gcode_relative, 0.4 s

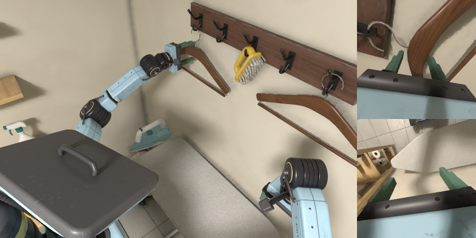R 466 -239 1379, 0 0 -100, 0 100 0, 110. L 698 451 1534, 100 0 0, 0 -10 -99, 63. Camera 53 -340 2048, 43 60 -67, 80 -60 -2

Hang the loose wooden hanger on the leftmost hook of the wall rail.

T2 G91 G1 X-6.1 Y-0.3 Z0.5 A0.0 B0.0 C0.0 S76.0
